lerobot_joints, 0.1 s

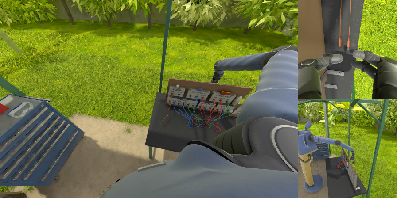R joints 94 71 -136 60 -57 23 119, 571 -936 106, -8 6 -100, 81 -57 -10, 24, tips 0 -24 159, 15 23 160, -15 23 160. Torso joints 925. Base. Head -23 49. Camera 127 -43 918, 60 -26 -76, -40 -92 -1
{"j1.pos": 93.7, "j2.pos": 71.2, "j3.pos": -136.2, "j4.pos": 60.1, "j5.pos": -56.9, "j6.pos": 23.3, "j7.pos": 118.8, "grip.pos": 16, "thumb_x.pos": 0.0, "thumb_y.pos": -24.0, "thumb_z.pos": 158.7, "index_x.pos": 15.2, "index_y.pos": 23.0, "index_z.pos": 160.4, "middle_x.pos": -15.2, "middle_y.pos": 22.8, "middle_z.pos": 160.3, "t1.pos": 925.4, "forward.pos": 0.0, "left.pos": 0.0, "turn_left.pos": 0.0, "pan.pos": -23.3, "tilt.pos": 48.8}

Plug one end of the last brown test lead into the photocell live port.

{"j1.pos": 92.5, "j2.pos": 71.1, "j3.pos": -135.0, "j4.pos": 59.9, "j5.pos": -56.9, "j6.pos": 23.1, "j7.pos": 118.8, "grip.pos": 16, "thumb_x.pos": 0.0, "thumb_y.pos": -24.8, "thumb_z.pos": 158.5, "index_x.pos": 15.2, "index_y.pos": 22.9, "index_z.pos": 160.5, "middle_x.pos": -15.2, "middle_y.pos": 22.7, "middle_z.pos": 160.3, "t1.pos": 926.4, "forward.pos": 0.1, "left.pos": 0.0, "turn_left.pos": 0.0, "pan.pos": -23.2, "tilt.pos": 48.8}
